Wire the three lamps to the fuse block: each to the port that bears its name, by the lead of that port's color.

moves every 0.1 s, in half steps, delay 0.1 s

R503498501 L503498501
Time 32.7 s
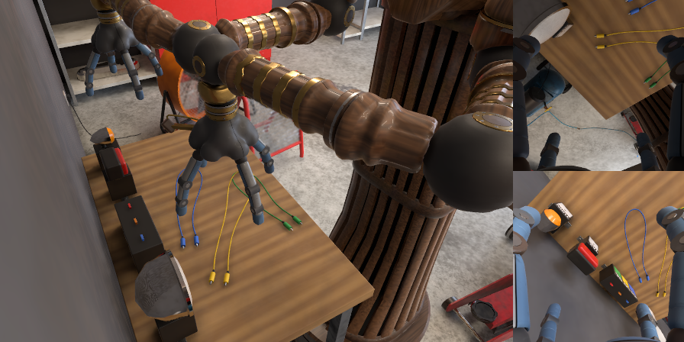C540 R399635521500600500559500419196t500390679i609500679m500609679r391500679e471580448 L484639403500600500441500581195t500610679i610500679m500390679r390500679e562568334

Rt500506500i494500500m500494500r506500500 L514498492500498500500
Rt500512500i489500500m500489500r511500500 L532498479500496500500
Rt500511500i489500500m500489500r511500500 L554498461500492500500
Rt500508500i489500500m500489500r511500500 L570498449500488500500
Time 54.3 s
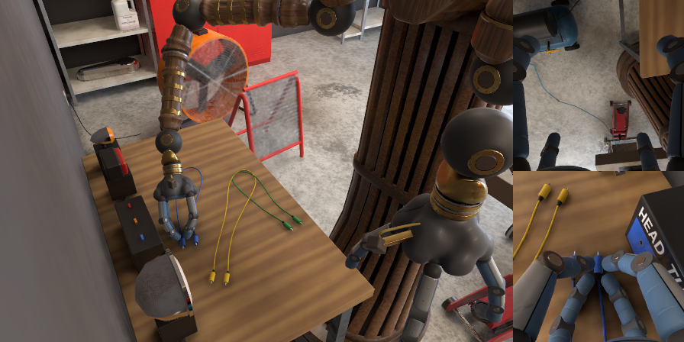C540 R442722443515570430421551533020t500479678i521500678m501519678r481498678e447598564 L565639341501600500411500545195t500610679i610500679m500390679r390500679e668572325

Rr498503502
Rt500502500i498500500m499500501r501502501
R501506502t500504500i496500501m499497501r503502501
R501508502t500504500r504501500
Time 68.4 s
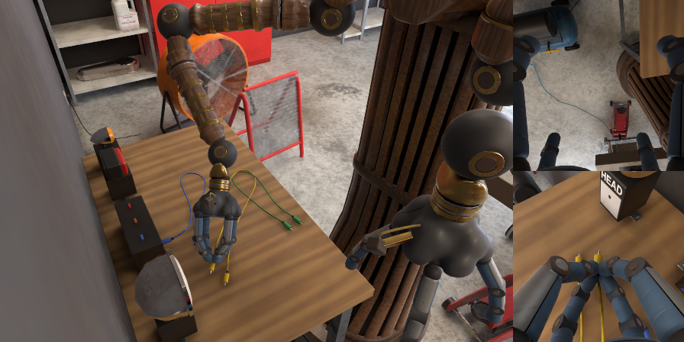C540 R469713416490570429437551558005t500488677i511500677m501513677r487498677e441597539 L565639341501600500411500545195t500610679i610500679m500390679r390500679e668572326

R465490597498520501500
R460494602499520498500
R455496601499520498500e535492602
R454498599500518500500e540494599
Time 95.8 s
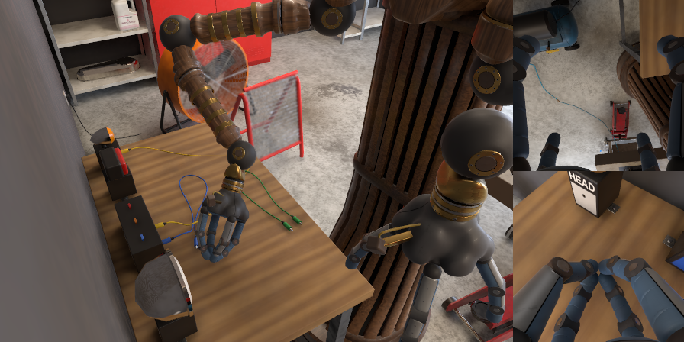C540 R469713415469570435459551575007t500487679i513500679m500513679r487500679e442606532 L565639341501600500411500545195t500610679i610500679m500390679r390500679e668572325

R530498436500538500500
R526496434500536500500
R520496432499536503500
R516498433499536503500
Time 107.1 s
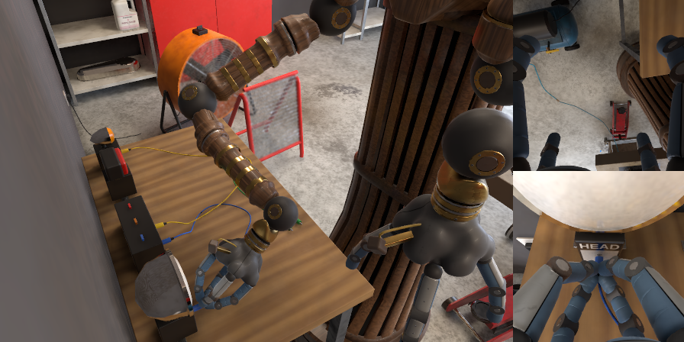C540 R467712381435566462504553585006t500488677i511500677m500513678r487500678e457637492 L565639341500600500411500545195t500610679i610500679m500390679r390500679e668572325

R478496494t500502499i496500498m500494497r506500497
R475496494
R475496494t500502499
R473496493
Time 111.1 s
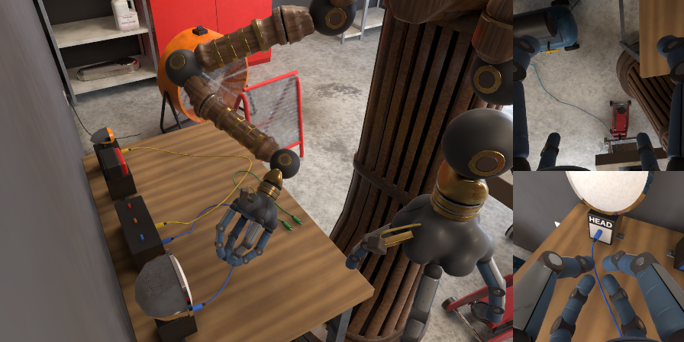C540 R482700407450551430463560570022t500479679i521500679m500521679r479500679e446621519 L565639341500600500411500545195t500610679i610500679m500390679r390500679e668572325

R520500569494460501500e491446598
R520500569496460500500e504464625
R520500569498462501500e517476643
R523502570500460500500e531480647
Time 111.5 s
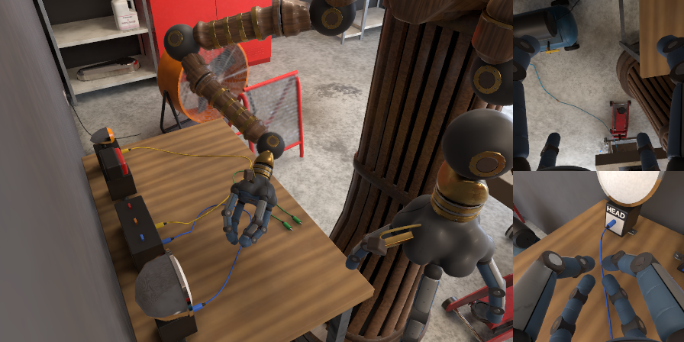C540 R487700421471547417443562554022t500479679i521500679m500521679r479500679e444611541 L565639341500600500411500545195t500610679i610500679m500390679r390500679e668572325

R522502568502460499500e539478637
R519504568502460499500e540472618
R520504565503460498500e536466593
R520508565506460499500e532464578
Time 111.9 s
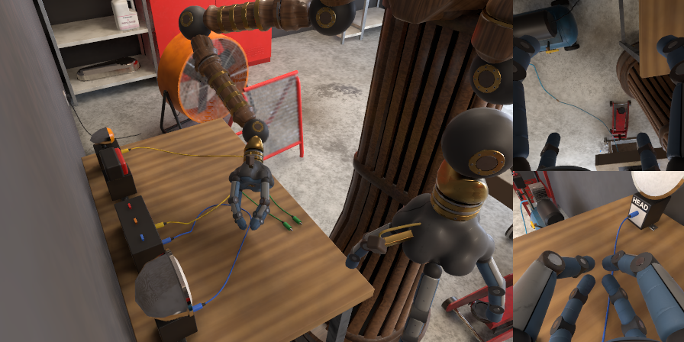C540 R493700436496548412430561537022t500479679i521500679m500521679r479500679e451607570 L565639342500600500411500545195t500610679i610500679m500390679r390500679e668572326

R520508562509460499500e532472567
R519510561513462502500e534482561
R519510561514462504500
R520510558512462505500e528494544
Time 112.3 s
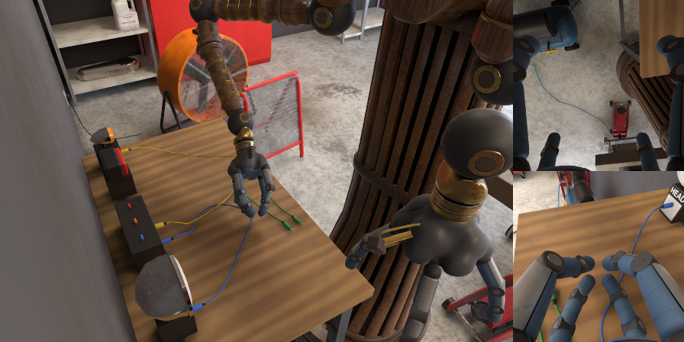C540 R499703450520554418422559519022t500479679i521500679m500521679r479500679e458600585 L565639341501600500411500545195t500610679i610500679m500390679r390500679e668572325

R519514556514462504500e518496527
R520518553515464505500e503490505
R521522548514466508500e486480485
R522528541514468508500e472478465
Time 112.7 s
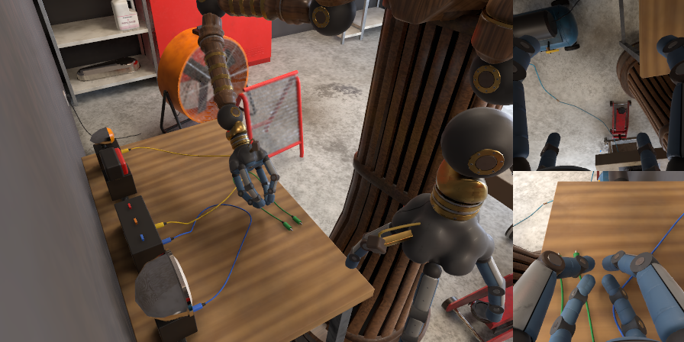C540 R504706463539562432417555503022t500479679i521500679m500521679r479500679e462598591 L565639341501600500411500545195t500610679i610500679m500390679r390500679e668572325

R519532528511476507500
R515532517508484505500
R509520507504492502500
R504506502
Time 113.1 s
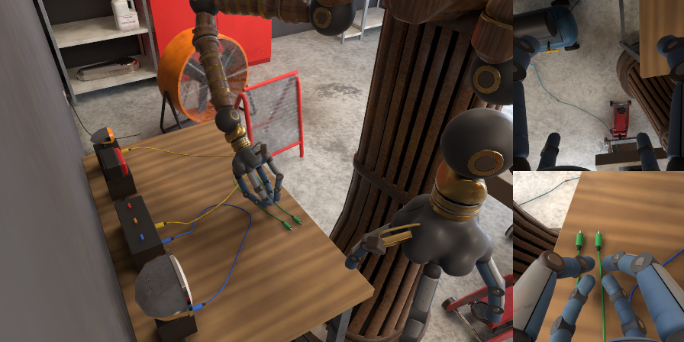C540 R509713470547569445414551491022t500479679i521500679m500521679r479500679e457595585 L565639341501600500411500545195t500610679i610500679m500390679r390500679e668572325

hold
hold
hold
hold
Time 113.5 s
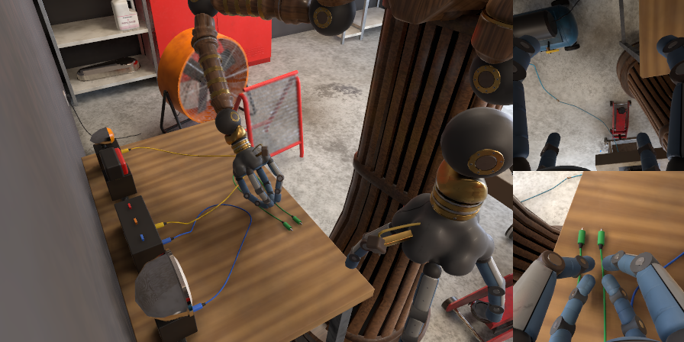C540 R509714470547570446414551491022t500479679i521500679m500521679r479500679e457595583 L565639341501600500411500545195t500610679i610500679m500390679r390500679e668572325

R502500499
hold
hold
R503500501
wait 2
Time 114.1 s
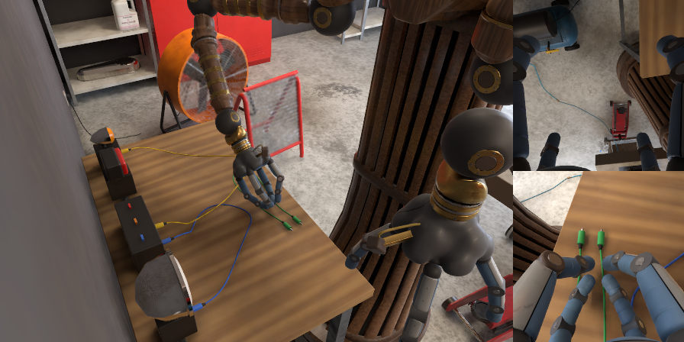C540 R509714470547570446414551491022t500479679i521500679m500521679r479500679e456595583 L565639341501600500411500545195t500610679i610500679m500390679r390500679e668572325

R514504485500502500500
R525510467e465502437
R529510459500504500500e468510438
R530510464e483526459
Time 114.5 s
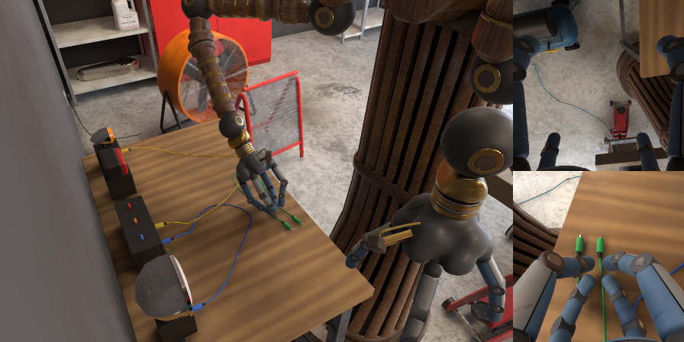C540 R512716465547569445414551492022t500479679i521500679m500521679r479500679e452595576 L565639341501600500411501545195t500610679i610500679m500390679r390500679e668572325

R532508467500504500500e501548490
R527508470500504500500
R516512479
R505518492e514542512
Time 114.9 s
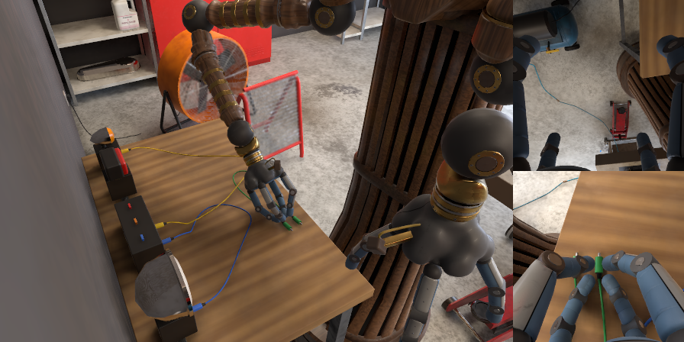C540 R518718458545569444414551494022t500479679i521500679m500521679r479500679e452605573 L565639341501600500411500545195t500610679i610500679m500390679r390500679e668572325

R502516499e510526508
R501512502t500501500i498500500m500497500r501500500e503512501
R499510503t500505500i495500500m500494500r505500500e499504494
R500512504i494500499e498504492
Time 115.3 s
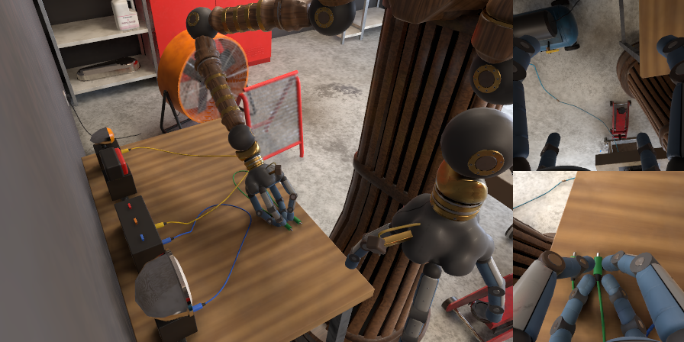C540 R518721457545569444414551494020t500480679i520500679m500519679r480500679e455611575 L565639341501600500411500545195t500610679i610500679m500390679r390500679e668572325

R500510504t500504500i495500499r504500500e498504492
Rt500503499i495500498m499495498r503501499e497502495
R503500501t500505497i492500496m498492496r506502497
R503496501t500505497i492500496m498492496r506502497
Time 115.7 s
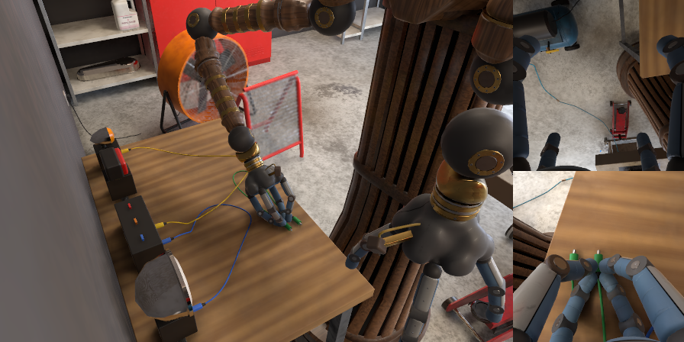C540 R518722458545569444414551494008t500485678i514500678m502513678r486498678e455611574 L565639341501600500411500545195t500610679i610500679m500390679r390500679e668572325

R501492502r506502497
R501488502
R503480501
R503476501
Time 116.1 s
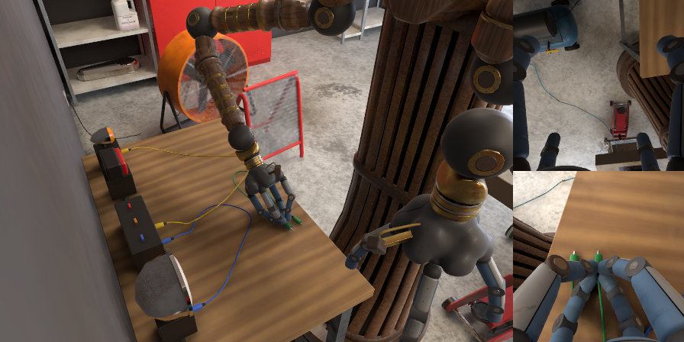C540 R518721458545569444414551494006t500487677i512499677m502512678r487498677e455611575 L565639341501600500411500545195t500610679i610500679m500390679r390500679e668572325

R501472502
R501472502
R503480501
hold
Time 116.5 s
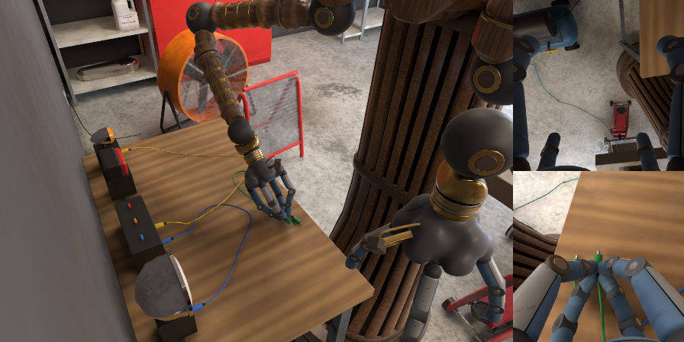C540 R518715458545569444414551494006t500487677i512499677m502512678r487498677e455607577 L565639341501600500411500545195t500610679i610500679m500390679r390500679e668572325

Rt500502499i496501498m498494497r505502498
hold
hold
Rr505502497
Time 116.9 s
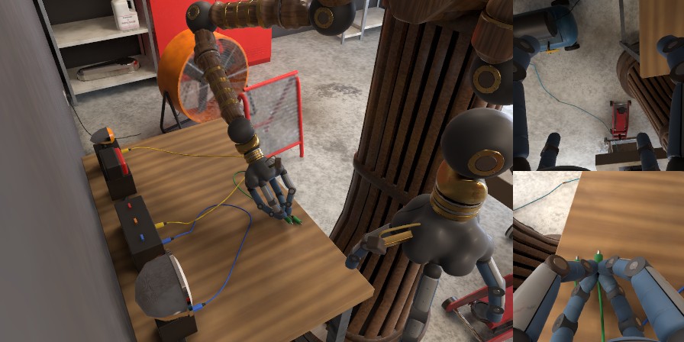C540 R518715458545569444414551494006t500487677i512499677m502512678r487498678e455607577 L565639341501600500411500545195t500610679i610500679m500390679r390500679e668572325

hold
hold
R502498503
hold
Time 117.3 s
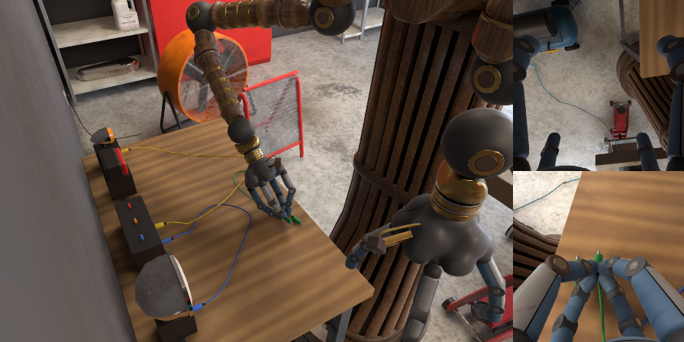C540 R518715458545569444414551494006t500487677i512499677m502512678r487498677e455607577 L565639341501600500411500545195t500610679i610500679m500390679r390500679e668572325

hold
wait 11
R503498494500506500500
R498496489500514500500
R478494502498524501500
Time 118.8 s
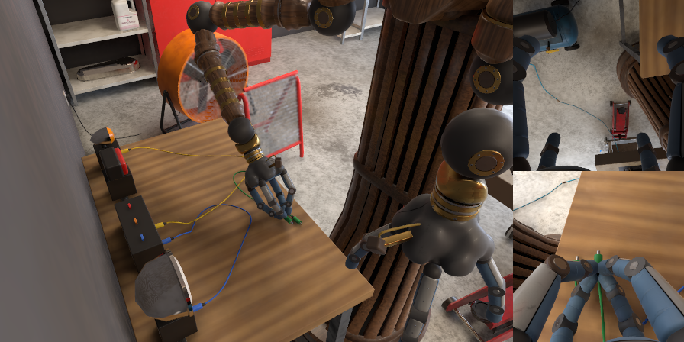C540 R519715457544569443414551496006t500487677i512499677m502512678r487498677e456609579 L565639341501600500411500545195t500610679i610500679m500390679r390500679e668572325

R458492520498532501500
R445494532500536500500
R438498537500536500500
R433498540500536500500
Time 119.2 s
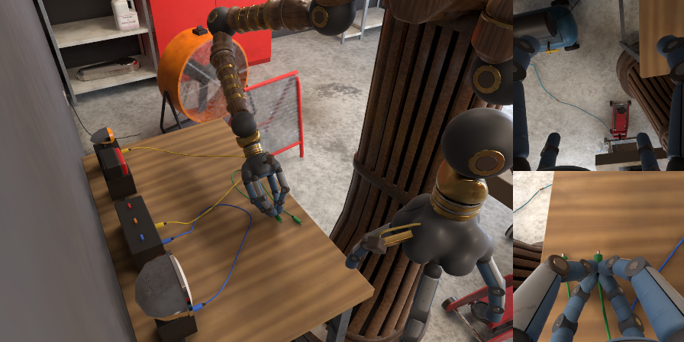C540 R510713460531569435415551514006t500487677i512499677m502512678r487498677e472617597 L565639341500600500411500545195t500610679i610500679m500390679r390500679e668572325

R430498543500538500500
R427498545500538500500
R428498547501538502500
R426498548501538502500
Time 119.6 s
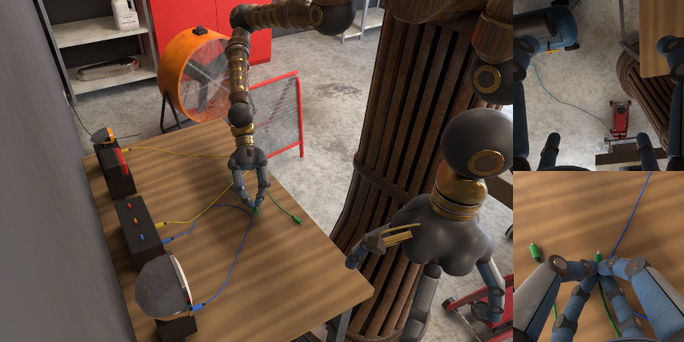C540 R494713468512569429423552537006t500487677i512499677m502512678r487498677e490619613 L565639341501600500411500545195t500610679i610500679m500390679r390500679e668572325

R426498548498538501500e580516537
R423498547498538501500e565510527
R422498548501538502500e549506520
R422498548501538502500e527492514
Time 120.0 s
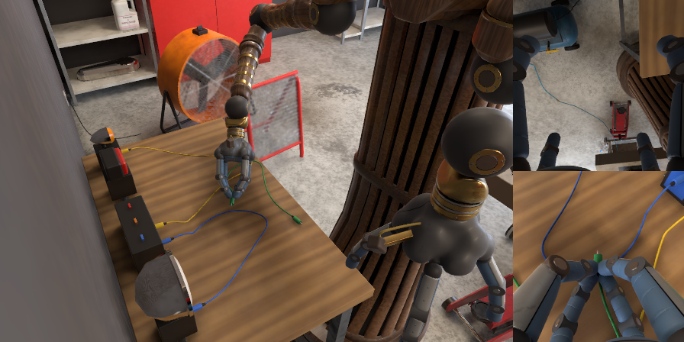C540 R476713479492569428436552557006t500487677i512499677m502512678r487498677e507622621 L565639341501600500411500545195t500610679i610500679m500390679r390500679e668572325

R421498547501538502500e506480510
R419498548500538500500e501482506
R419498548500538500500e502490503
R419498548499538503500e502494503
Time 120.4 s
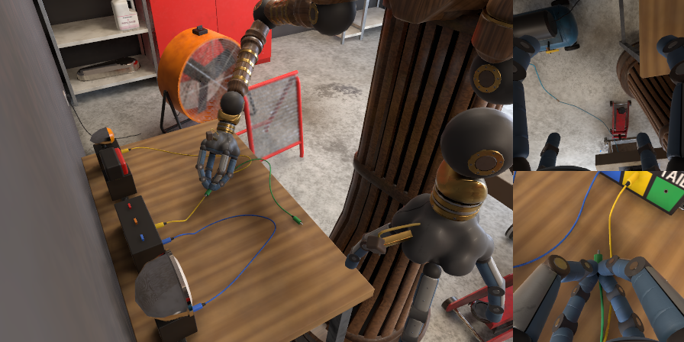C540 R458713489472570434455551573006t500487677i512499677m502512678r487498677e510618624 L565639341501600500411500545195t500610679i610500679m500390679r390500679e668572325

R416498547501538502500e502506499
R414498546501538502500e502516496
R411498546501538502500e500522493
R410498544501538502500e501532490
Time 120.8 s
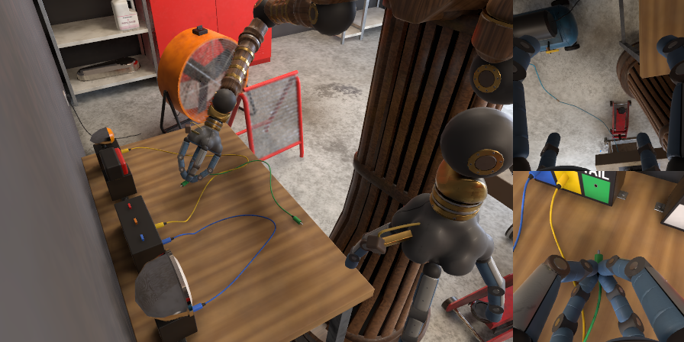C540 R438713500455570444477551583006t500487677i512499677m502512678r487498677e509617624 L565639341501600500411500545195t500610679i610500679m500390679r390500679e668572325

R408500540501536502500
R409500535501534502500
R416498526501530502500
R432498515501522502500
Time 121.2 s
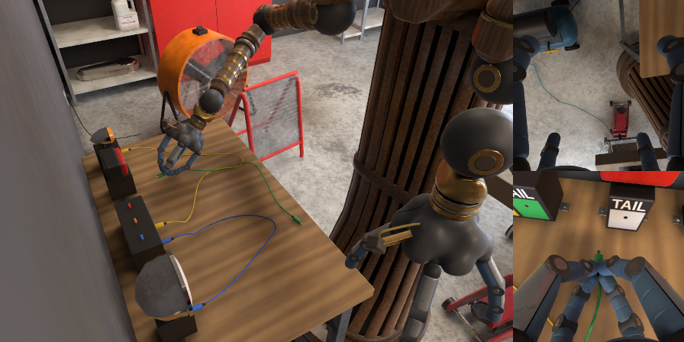C540 R417713509442570458500551586006t500487677i512499677m501512678r487498677e509624621 L565639341501600500411500545195t500610679i610500679m500390679r390500679e668572325

R451498503501514502500
R474498499
hold
hold
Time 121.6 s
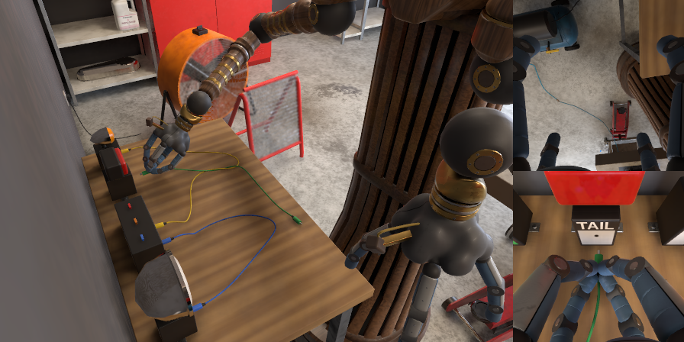C540 R405713511437570465509551586006t500487677i512499677m501512678r487498677e505629617 L565639341501600500411501545195t500610679i610500679m500390679r390500679e668572325

hold
hold
hold
R501498497
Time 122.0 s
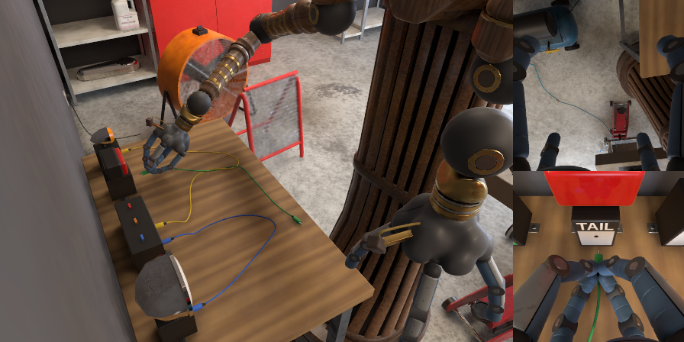C540 R406712511437569465509551586006t500487677i512500677m501512678r487498677e506630617 L565639342501600500411500545195t500610679i610500679m500390679r390500679e668572325

hold
hold
hold
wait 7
R491498493498498504500
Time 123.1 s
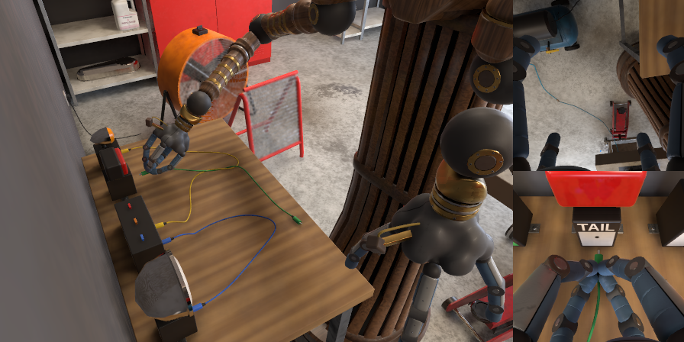C540 R405712511437569465509551586006t500487677i512500677m501512678r487498677e505630617 L565639341501600500411500545195t500610679i610500679m500390679r390500679e668572325

R480500486495496508500
R480500486496496505500
R485498490
R490498494
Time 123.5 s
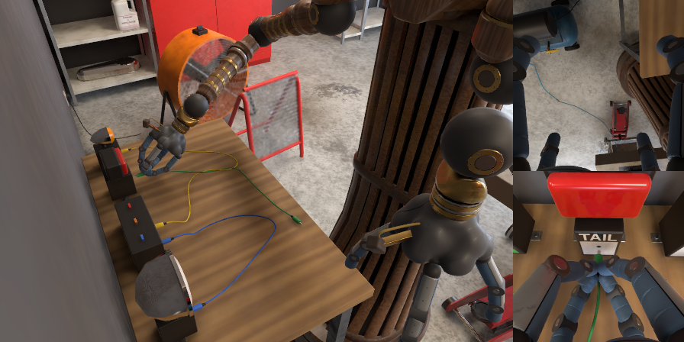C540 R402712508436567462505553585006t500487677i512500677m501512678r487498677e505632616 L565639341501600500411500545195t500610679i610500679m500390679r390500679e668572325

R494498494
R495498496
R495498496
hold
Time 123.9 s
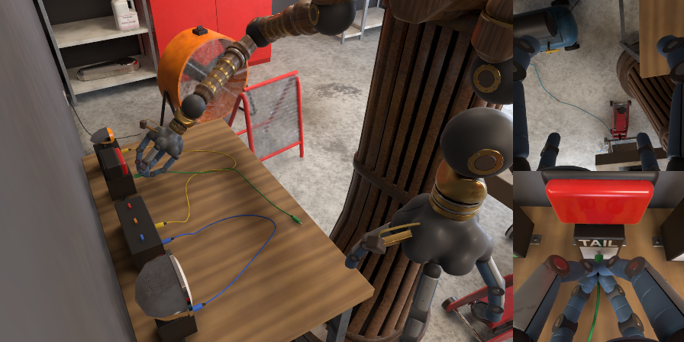C540 R400713507436567462506553585006t500487677i512500677m501512678r487498677e502632615 L565639342501600500411500545195t500610679i610500679m500390679r390500679e668572325

hold
hold
hold
hold
hold
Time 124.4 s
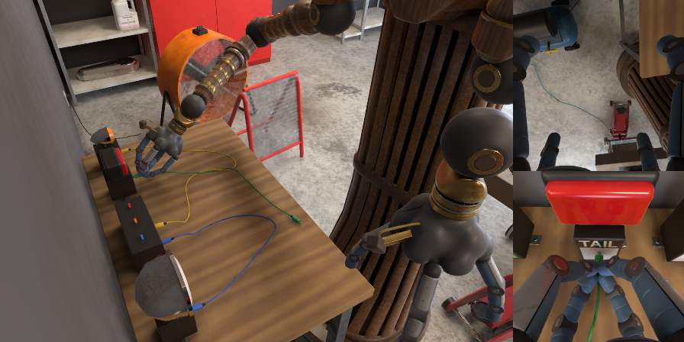C540 R400713507436567462506553585006t500487677i512500677m501512678r486498677e502632614 L565639342501600500411500545195t500610679i610500679m500390679r390500679e668572325

hold
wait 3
R496494498
R494492497
R491494496
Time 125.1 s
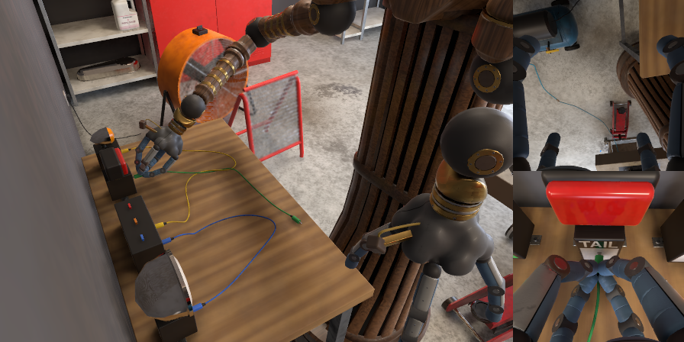C540 R399712507436567462506553585006t500487677i512500677m501512678r486498677e502632614 L565639342501600500411500545195t500610679i610500679m500390679r390500679e668572325

R490494494i495500498m499493496
R489496493t500503499m500492496r506502497
R486496492
R483496491499500503500t500502499i496500497e485500490
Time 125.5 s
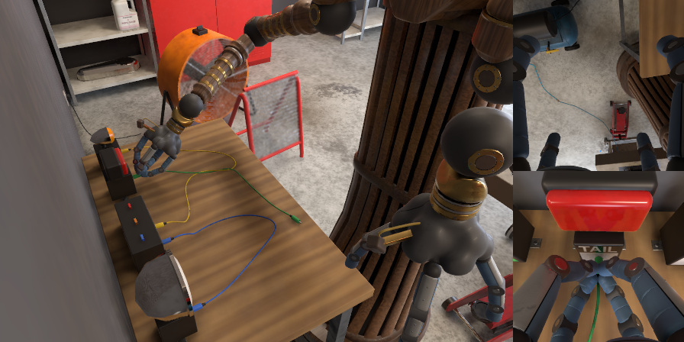C540 R398711506436567463506553585007t500488677i511500677m499514679r486499678e500631614 L565639342501600500411500545195t500610679i610500679m500390679r390500679e668572325

R484498493t500502499
R487498494t500501499i497499498m501490495
R490498494
R496502498
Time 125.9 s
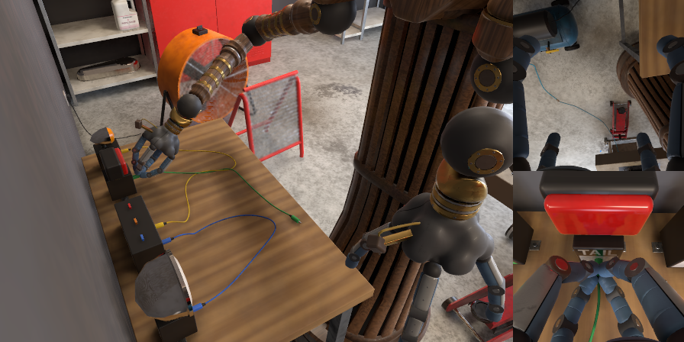C540 R397711506436567463506553585008t500489677i510501676m498516680r484501679e498630613 L565639342501600500411500545195t500610679i610500679m500390679r390500679e667572325

R504504502
R509504504t500499501i499499500m501493497r505499498
R512502505i500499500r503500499
R513500506t500498501i502500501m499498498r500501500
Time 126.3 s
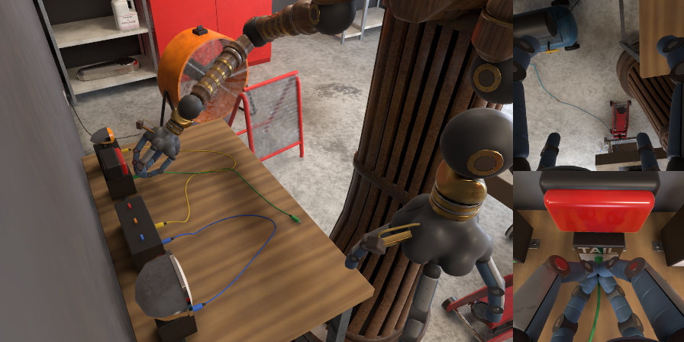C540 R398712506436567463506553585006t500488677i511500677m501513679r487499677e500632613 L565639341501600500411501545195t500610679i610500679m500390679r390500679e668572325

R512498505t500495501i506500501m499504499r496501500
R509494504t500493501i508500501m499508500r493501501
R508492505t500494501m499508501
R511486507i505500501
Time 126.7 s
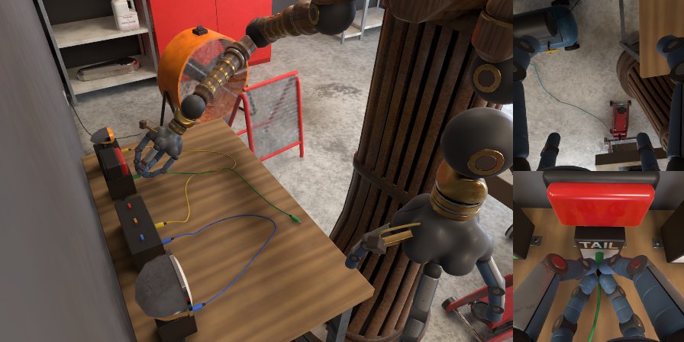C540 R400712507435566462505553585014t500482678i516500678m500516678r484500678e502632614 L565639341501600500411500545195t500610679i610500679m500390679r390500679e668572325

R519482509
R528484516
R533488517e522486517
R522494513e512490512
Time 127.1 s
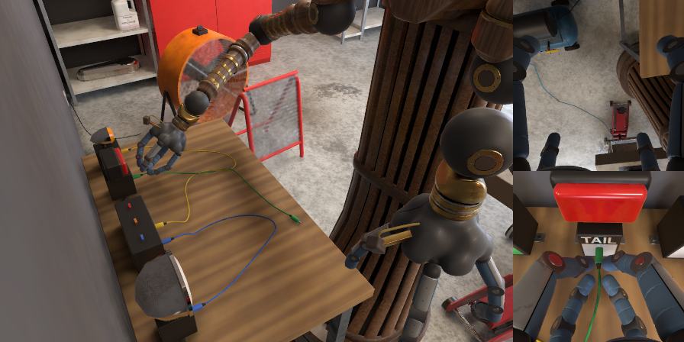C540 R404709509435566462505553584022t500479679i521500679m500521679r480500679e506631617 L565639341501600500411500545195t500610679i610500679m500390679r390500679e668572325

hold
hold
hold
R503498501
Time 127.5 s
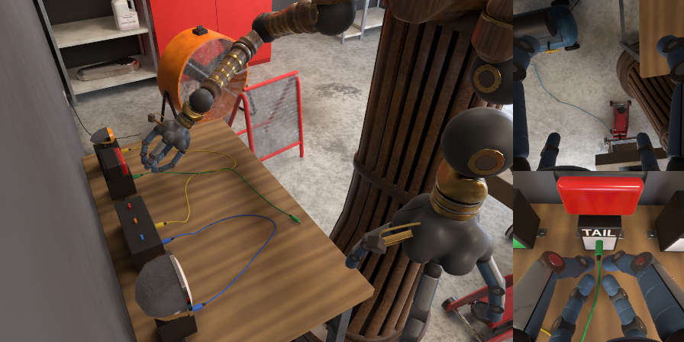C540 R406709510435566462505553584022t500479679i521500679m500521679r480500679e508629619 L565639341501600500411500545195t500610679i610500679m500390679r390500679e668572325

hold
R510492501502496499500
R521482497502490496500
R538476489505482492500
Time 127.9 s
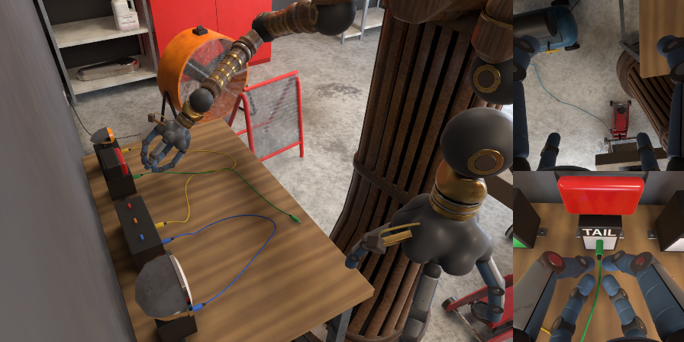C540 R407708510436567462504553585022t500479679i521500679m500521679r480500679e508628619 L565639342501600500411500545195t500610679i610500679m500390679r390500679e668572325

R554478485507476489500
R564484483509470488500
R572486481509466488500
R576488479509464488500e437378484
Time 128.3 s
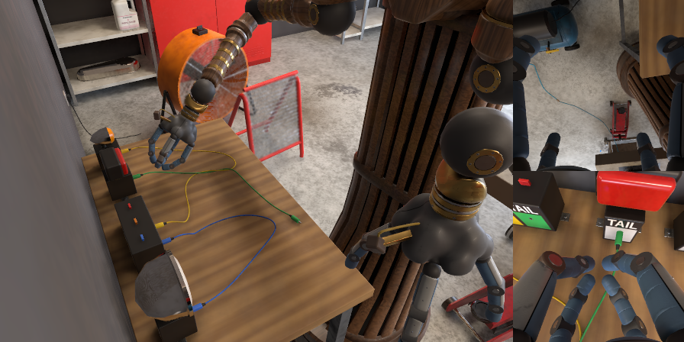C540 R418704507447573456493548587022t500479679i521500679m500521679r480500679e501610622 L565639342501600500411501545195t500610679i610500679m500390679r390500679e668572325

R576492479510464489500e434380474
R576494479511464491500e436394463
R577496478511462491500e439404459
R579496477509462492500e448426459
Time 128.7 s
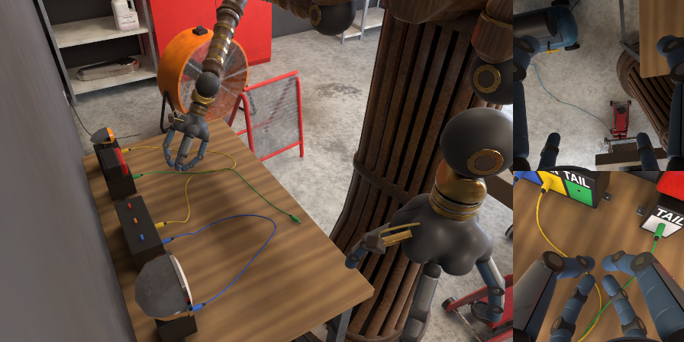C540 R434703503465579450474543587022t500479679i521500679m500521679r480500679e490588618 L565639341501600500411501545195t500610679i610500679m500390679r390500679e668572325

R583498475506462494500e458444464
R582498477505462497500e465456467
R584500476505462497500e465466467
R584502476503462498500e463472464
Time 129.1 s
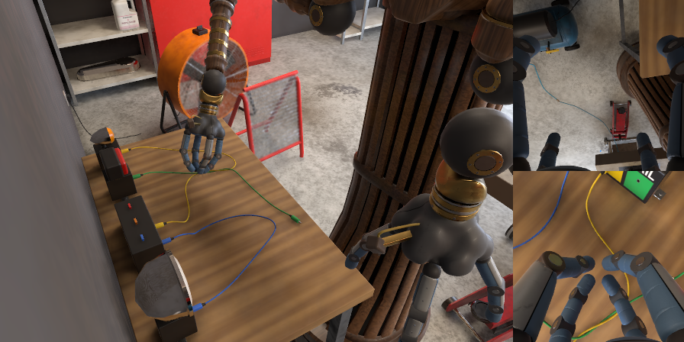C540 R452702497482583448452539578022t500479679i521500679m500521679r480500679e482576612 L565639341501600500411500545195t500610679i610500679m500390679r390500679e668572325

R582504477501460497500e464476466
R584504476499460498500e463480464
R583504475496462500500e466494466
R583506475495462499500e461494461
